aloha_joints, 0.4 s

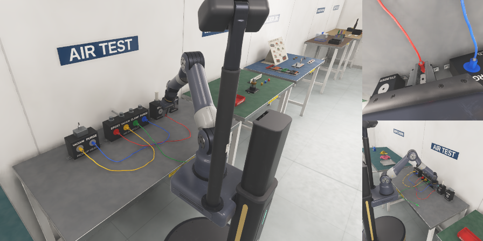R joints 27 49 76 13 40 -35, 584 -235 63, 31 0 -95, 2 100 1, 14. Torso joints 526. Base. Camera -366 724 800, 56 -66 -50, -75 -66 3
[0.478, 0.853, 1.331, 0.225, 0.692, -0.613, 0.13, 0.526, 0.000, 0.000, 0.000]

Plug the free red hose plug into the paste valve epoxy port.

[0.483, 0.861, 1.312, 0.224, 0.703, -0.615, 0.00, 0.526, 0.000, 0.000, 0.000]
